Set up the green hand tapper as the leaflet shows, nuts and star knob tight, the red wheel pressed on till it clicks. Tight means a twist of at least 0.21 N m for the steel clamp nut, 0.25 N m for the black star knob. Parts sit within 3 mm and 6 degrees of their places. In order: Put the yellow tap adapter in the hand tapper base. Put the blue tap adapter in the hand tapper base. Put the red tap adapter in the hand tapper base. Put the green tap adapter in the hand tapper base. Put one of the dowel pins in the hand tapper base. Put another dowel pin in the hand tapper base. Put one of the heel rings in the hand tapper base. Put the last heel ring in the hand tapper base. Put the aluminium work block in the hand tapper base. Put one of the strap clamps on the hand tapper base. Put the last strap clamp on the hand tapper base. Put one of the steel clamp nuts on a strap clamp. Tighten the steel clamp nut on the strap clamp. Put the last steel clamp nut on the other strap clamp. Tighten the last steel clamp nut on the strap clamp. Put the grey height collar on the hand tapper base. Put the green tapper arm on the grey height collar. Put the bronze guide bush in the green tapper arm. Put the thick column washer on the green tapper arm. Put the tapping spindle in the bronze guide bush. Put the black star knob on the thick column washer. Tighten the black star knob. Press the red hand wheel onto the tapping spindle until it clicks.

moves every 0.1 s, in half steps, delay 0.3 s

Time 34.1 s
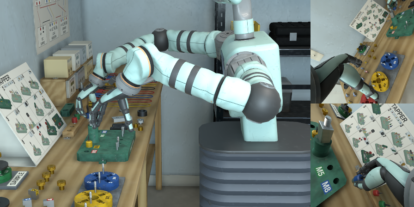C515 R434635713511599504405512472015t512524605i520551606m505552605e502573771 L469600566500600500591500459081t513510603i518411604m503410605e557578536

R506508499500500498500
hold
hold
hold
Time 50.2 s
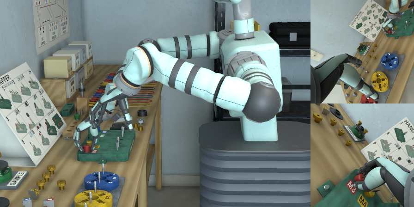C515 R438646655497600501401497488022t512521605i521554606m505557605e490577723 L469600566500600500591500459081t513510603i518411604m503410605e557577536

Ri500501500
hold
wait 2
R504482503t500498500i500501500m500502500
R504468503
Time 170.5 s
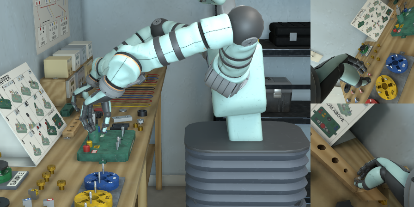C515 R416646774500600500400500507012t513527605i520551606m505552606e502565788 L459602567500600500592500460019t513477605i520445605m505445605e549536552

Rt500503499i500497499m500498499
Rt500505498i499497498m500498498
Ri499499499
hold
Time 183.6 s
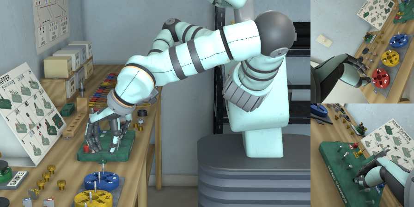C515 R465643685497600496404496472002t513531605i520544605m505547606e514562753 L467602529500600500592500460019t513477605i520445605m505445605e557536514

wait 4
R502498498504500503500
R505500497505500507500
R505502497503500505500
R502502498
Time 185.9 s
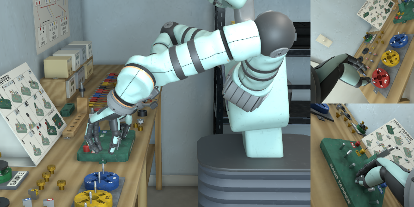C515 R465647685494600499404494472002t513531605i520544605m505547606e512565752 L467602529500600500592500460019t513477605i520445605m505445605e557536514

hold
Rt500502499i500499500m500499499
Rt500501500i500501500m500499500
Rt500499500m500501500
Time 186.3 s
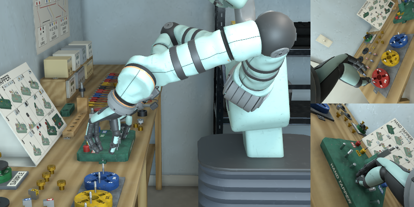C515 R465647685494600499404494472002t513531605i520544605m505547606e512565752 L467602529500600500592500460019t513477605i520445605m505445605e557536514

Rt500498500i500502500m500502500
Rt500497500i500503500m500502500
Rt500496500i500503500m500503500
Rt500490500i501510499m500507499
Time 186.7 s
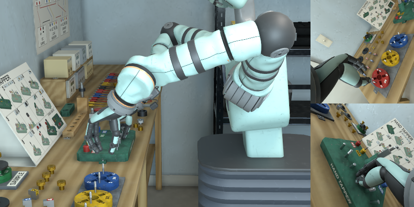C515 R465647685494600499404494472003t513531604i520545605m505549606e512565752 L467602529500600500592500460019t513477605i520445605m505445605e557536514

Rt500489501i500508500
Rt500488501m500504500
Rt500488501
Rt500489501
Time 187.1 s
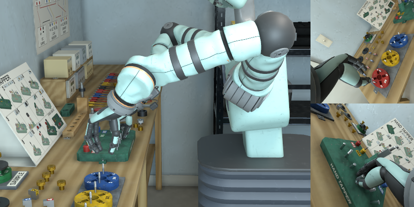C515 R465647685494600499404494472010t513529603i520551605m505553605e512566752 L467602529500600500592500460019t513477605i520445605m505445605e557536514

Rt500490502
Rt500491502
Rm501499500
hold
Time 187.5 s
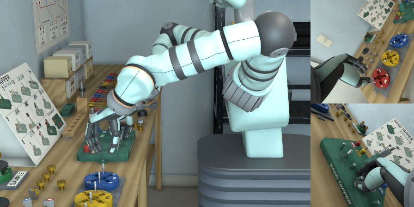C515 R465647685494600499404494472020t513523603i520555605m505556606e512566752 L467602529500600500592500460019t513477605i520445605m505445605e557536514

R504498503t500485501i500506500m500506500
R504486503t501484501
R505468507t500486500
R507452516t500501500
R514450535t500508500i500501500e541458518
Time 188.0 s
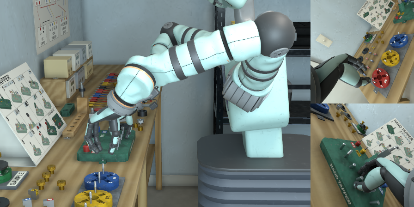C515 R465646685495600499404494472030t513515605i520558605m505558606e513565752 L467602529500600500592500460019t513477605i520445605m505445605e557536514

R523456563500500498500
R529466583501500496500t500506500
R533480594501500496500
R535490598501500496500
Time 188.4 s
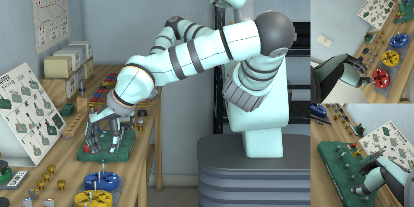C515 R467637691494600499404494472036t513512605i520561605m505562606e523556758 L467602529500600500592500460019t513477605i520445605m505445605e557536514

R532496600501500496500
R531504595501500496500
R531516587501500496500
R524526570
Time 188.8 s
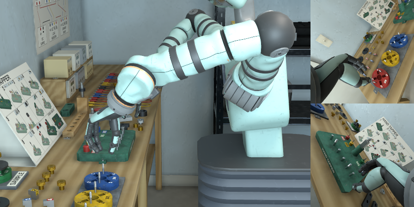C515 R473633712497600499404497472033t513516605i520561605m505562606e545554766 L467602529500600500592500460019t513477605i520445605m505445605e557536514

R516534548502500498500
R511534528
R506526511500500498500
R504514503
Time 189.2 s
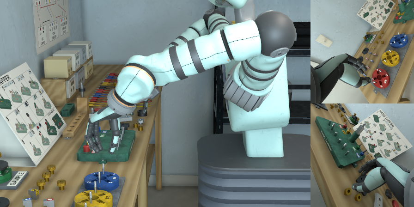C515 R478638729499600499404498472033t513516605i520561605m505562606e555555768 L467602529500600500592500460019t513477605i520445605m505445605e557536514

hold
R502498498
hold
hold
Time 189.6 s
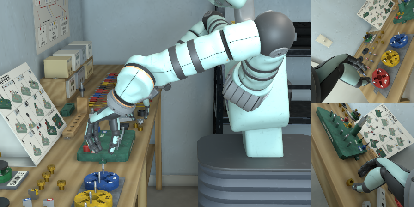C515 R479643732500600499404500472033t513516605i520561605m505562606e554556768 L467602529500600500592500460019t513477605i520445605m505445605e557536514

hold
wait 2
R504512501
R506528501
R504534501502500500500
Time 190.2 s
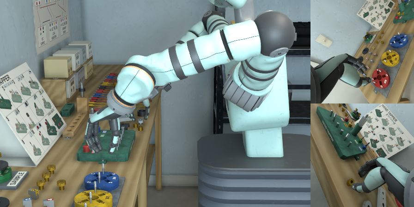C515 R479643732500600499404500472033t513516605i520561605m505562606e554556768 L467602529500600500592500460019t513477605i520445605m505445605e557536514

R502532500
R504526501
R502518500
R502508500
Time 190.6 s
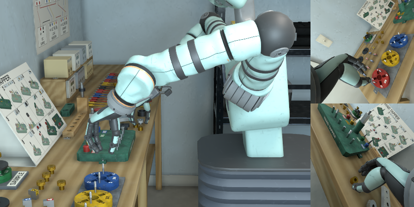C515 R480650732500600500404500471033t513516605i520561605m505562606e549559768 L467602529500600500592500460019t513477605i520445605m505445605e557536514

hold
hold
Rt500501500
hold
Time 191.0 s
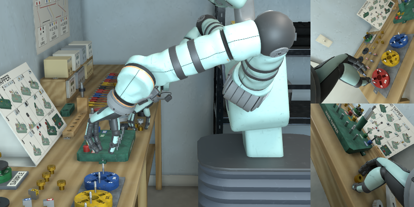C515 R480653732500600500404500472032t513516605i520561605m505562606e548560768 L467602529500600500592500460019t513477605i520445605m505445605e557536514

Rt500501499m501500499
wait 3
Rt500502500i500497500m500498500
Rt500504501i500495500m499496501
hold
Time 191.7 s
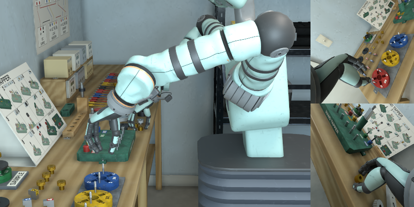C515 R480653732500600500404500472031t513517604i520561605m506562605e548560768 L467602529500600500592500460019t513477605i520445605m505445605e557536514

Rt500504501i500494500m500496501
Rt500505500i500495500m500495500
Rt500506500i500495500m500494500
Rt500507500i500494500m500494500
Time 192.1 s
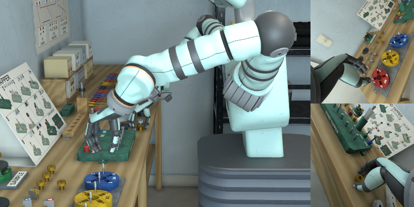C515 R480653732500600500404500472024t512520605i520556605m505558606e548560768 L467602529500600500592500460019t513477605i520445605m505445605e557536514

Rt500507500i500494500m500494500
Rt500509499i500494500m500494500
Ri500494500m500494500
Rt501509498i500498499m500498499
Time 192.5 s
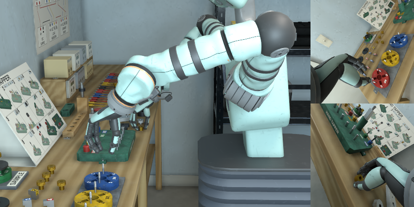C515 R480653732500600500404500472017t512522606i520551606m505552606e548560768 L467602529500600500592500460019t513477605i520445605m505445605e557536514

Rt501513497i499497499m500497498
Rt501514496i499498498
Rt501515497i499496499m500496498
hold
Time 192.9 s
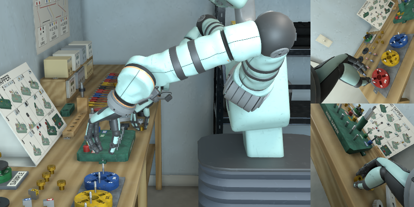C515 R480653731500600500404500472014t512522606i521548606m505549606e548560768 L467602529500600500592500460019t513477605i520445605m505445605e557536514

hold
Rt501507499i499498499m500497499
Rt500500499i500500499m499500500
Rt500499500i500501500m500501500
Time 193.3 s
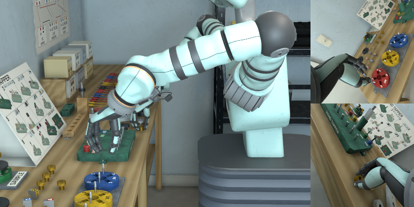C515 R480653731500600500404500472013t512523606i521548606m506549606e548560768 L467602529500600500592500460019t513477605i520445605m505445605e557536514

Rt500498500i500502500m500502500
Rt500498500i500503500m500503500
Rt500497500i500503500m500503500
Rt500492499i500509500m500509500
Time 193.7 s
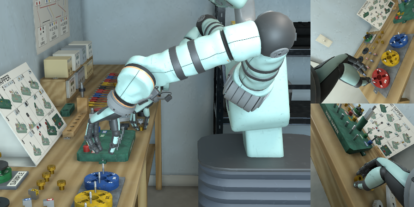C515 R480653731500600500404500472016t512522606i521550606m505551606e548560768 L467602529500600500592500460019t513477605i520445605m505445605e557536514

Rt501490499i500510500m500510500
Rt501490498m500509499
Rt501492499i500507500m500507500
Rt500498500m500505500
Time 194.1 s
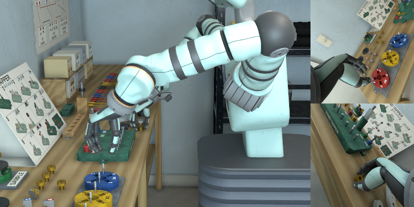C515 R480653732500600500404500472026t512518605i520556606m505557606e548560768 L467602529500600500592500460019t513477605i520445605m505445605e557536514

Rt500504501i499505500m500501500
Ri499504500
Rt500505500
Ri500498500m500499500
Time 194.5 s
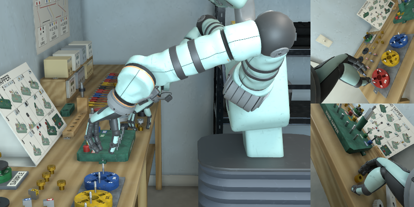C515 R480653732500600500404500472037t513512604i520561605m505563605e548560768 L467602529500600500592500460019t513477605i520445605m505445605e557536514

Rt500509499i500494500m500497500
Rm500497499
R502492502
R502480502t500504499i500498499m500498499
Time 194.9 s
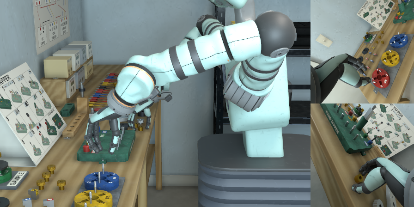C515 R480653732500600500404500472034t513516604i520562605m505562605e548560768 L467602529500600500592500460019t513477605i520445605m505445605e557536514

R502466500t500496501i501503500m500502501
R502458500t500495501
R502470500
Ri500501500
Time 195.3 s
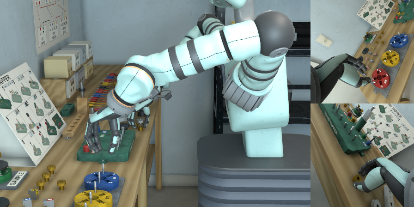C515 R480650732500600500404500472025t513522604i520559605m505560604e550558768 L467602530500600500592500460019t513477605i520445605m505445605e557536514

hold
hold
R502492500
R502482498
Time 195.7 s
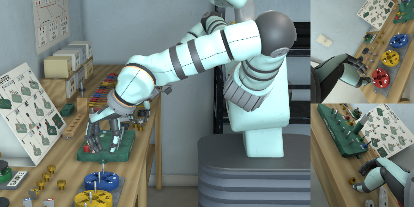C515 R480646732500600500404500472032t513517605i520562605m505562605e552557768 L467602529500600500592500460019t513477605i520445605m505445605e557536514

R502480498
R502482498498500500500
hold
R500494500
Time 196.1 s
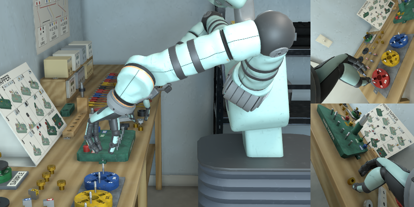C515 R480644732500600500404500472032t513517605i520562605m505562605e554556768 L467602529500600500592500460019t513477605i520445605m505445605e557536514

hold
hold
hold
hold
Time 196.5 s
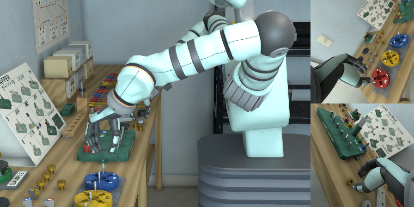C515 R480642732500600500404500472032t513517605i520562605m505562605e554556768 L467602529500600500592500460019t513477605i520445605m505445605e557536514

hold
R504508501
R506520501
R504528501502500500500
R504534499
R504530501
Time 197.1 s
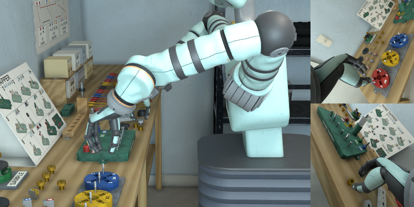C515 R480645732500600500404500472032t513517605i520562605m505562605e553557768 L467602529500600500592500460019t513477605i520445605m505445605e557536514

R502520500
R502514500
R502510500
R502504500
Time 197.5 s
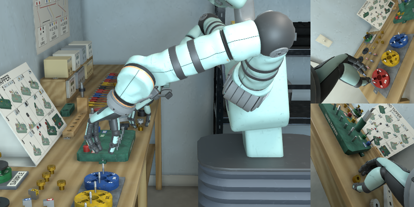C515 R480652732500600500404500472032t513517605i520562605m505562605e550559768 L467602529500600500592500460019t513477605i520445605m505445605e557536514

hold
R502500500
hold
hold
hold
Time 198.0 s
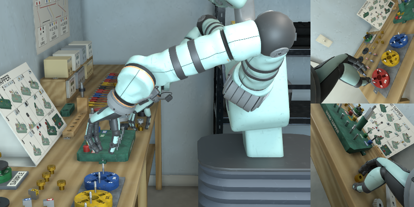C515 R480653732500600501404500472032t512517605i520562605m505562605e549560768 L467602529500600500592500460019t513477605i520445605m505445605e557536514

hold
Rt500506500i500495500m500495500
hold
Rm500495500
Rt501507500i500495500m500495500
Rt501507499i500495500m500495500
Rt501508499i500495500m500495500
Rt501509499i500495500m500495500
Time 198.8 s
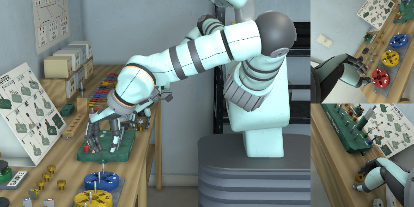C515 R481653732500600501404500472026t512518605i520557605m505557605e549560768 L467602529500600500592500460019t513477605i520445605m505445605e557536514

Ri500495500m500495500
Ri500495500m500495500
Rt501503500i500494500m500494500
Rt501506499i499499499m500498499
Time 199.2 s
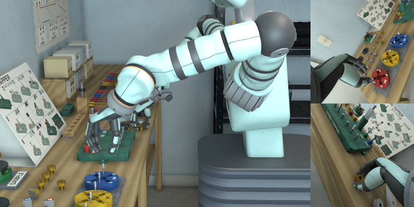C515 R481653732500600501404501472017t512521605i520551605m505551605e548560768 L467602529500600500592500460019t513477605i520445605m505445605e557536514

Rt501510497i499498498m500498498
Rt501511497
Rt501512497i499496499m500497498
Rm500496499
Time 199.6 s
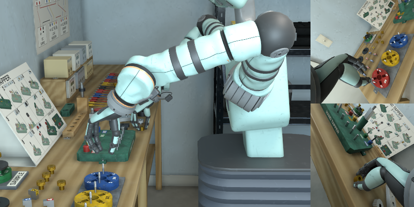C515 R480653732500600501404500472014t512521605i520548606m505548606e548560768 L467602529500600500592500460019t513477605i520445605m505445605e557536514

hold
hold
R500488502
R502478502
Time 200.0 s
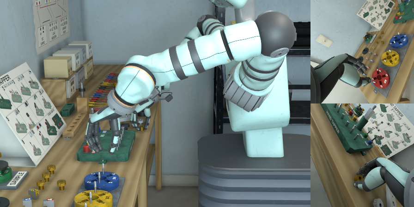C515 R481653732500600500404500472013t512523605i520549605m506549605e548560768 L467602529500600500592500460019t513477605i520445605m505445605e557536514

R502468500
R501458496
R499444486500498500500
R495434471500494500500
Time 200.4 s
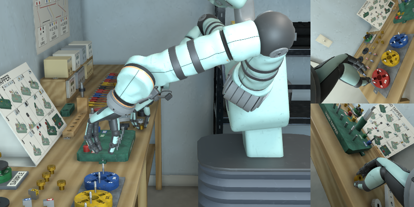C515 R480650732500600501404500472013t512523605i520549606m506549606e551558768 L467602530500600500592500460019t513477605i520445605m505445605e557536514

R488438447500494500500
R480452423500494500500
R476470408500494500500e431488487
R476484402498494500500e414488480
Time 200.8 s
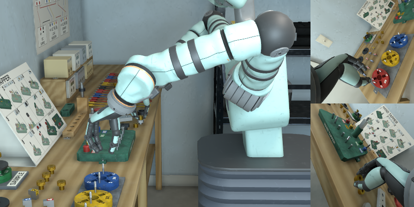C515 R479638727500600501405500469013t512523605i520549606m506549606e553555767 L467602529500600500592500460019t513477605i520445605m505445605e557536514

R476492402498494500500
R478496402500494502500
R478496402500494502500
R477496404498494500500m499495498
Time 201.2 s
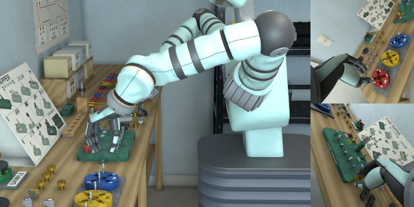C515 R474633706501600501406501465013t512523605i520549606m506549606e536553763 L467602529500600500592500460019t513477605i520445605m505445605e557536514

R477496404498494500500e411500441
R477498404500494502500e415500433
R476502408500494502500e423508433
R479504415500494502500e435510435
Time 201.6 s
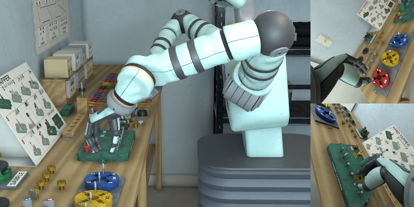C515 R469633684501600500408501461013t512523605i520549606m505549606e515554751 L467602529500600500592500460019t513477605i520445605m505445605e557536514

R486510432500494502500
R489514451498496502500
R493516472
R500514490
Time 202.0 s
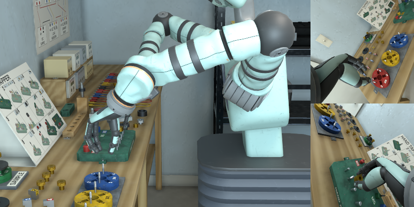C515 R464634664500600501410501457013t512523605i520549606m505549606e501556737 L467602529500600500592500460019t513477605i520445605m505445605e557536514

R502506498
hold
R502498502
Rt500510498
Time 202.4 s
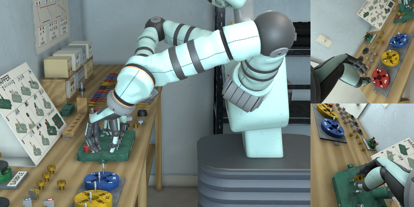C515 R463638658500600500410500456013t512523605i520549606m505549606e498559733 L467602529500600500592500460019t513477605i520445605m505445605e557536514

hold
hold
hold
hold
R502502500
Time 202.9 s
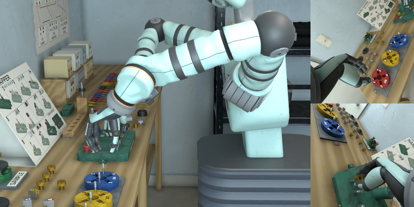C515 R462638658500600500410500456013t512523605i520549606m505549606e498559733 L467602529500600500592500460019t513477605i520445605m505445605e557536514

R502506500
R502506500
R502504500
R502504502
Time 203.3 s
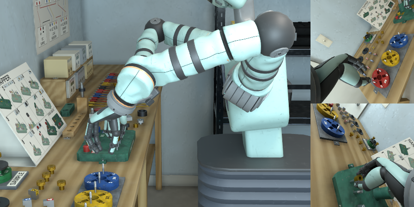C515 R462639658500600500410500456013t512523605i520549606m505549606e497560733 L467602529500600500592500460019t513477605i520445605m505445605e557536514

R502502502
R504502503
R504502503
hold
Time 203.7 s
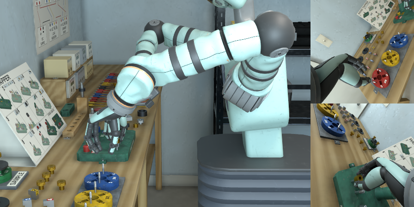C515 R462640658500600500410500456013t512523605i520549606m505549606e497561733 L467602529500600500592500460019t513477605i520445605m505445605e557536514

R502500500
R502498500
hold
hold
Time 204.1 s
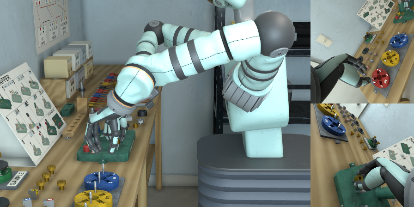C515 R463641658500600500410500456013t512523605i520549606m505549606e497562733 L467602529500600500592500460019t513477605i520445605m505445605e557536514

R502506502
R502514500
R504518501
R502516502
